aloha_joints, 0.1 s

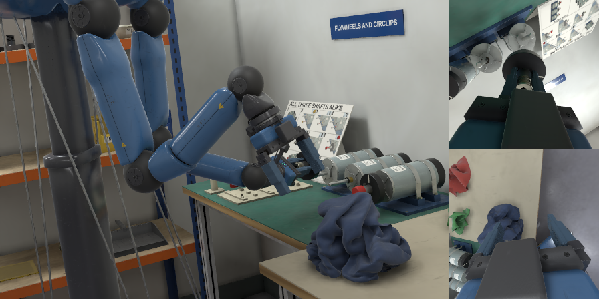R joints 12 6 125 0 -105 33, 507 -305 259, 43 -9 -90, -65 -72 -24, 94. L joints -10 -11 86 -92 -65 -113, 470 350 136, 57 81 -9, -63 50 60, 29. Torso joints 753. Camera 595 -1547 562, -19 97 -18, 98 17 -11
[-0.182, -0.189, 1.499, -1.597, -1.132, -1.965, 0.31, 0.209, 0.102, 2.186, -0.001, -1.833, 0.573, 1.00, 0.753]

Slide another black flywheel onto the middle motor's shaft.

[-0.226, -0.184, 1.411, -1.725, -1.091, -2.136, 0.00, 0.212, 0.099, 2.189, 0.001, -1.832, 0.571, 1.00, 0.753]
